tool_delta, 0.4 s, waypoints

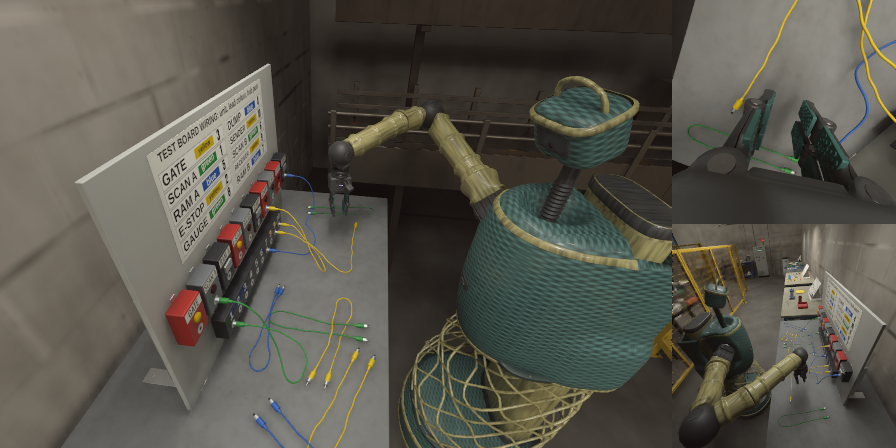R 28 700 1079, 0 100 -2, -98 -1 -18, 33. Base. Camera 831, 1 58 81, 100 -2 0

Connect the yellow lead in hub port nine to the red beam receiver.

R465416565500503543500 B500500500
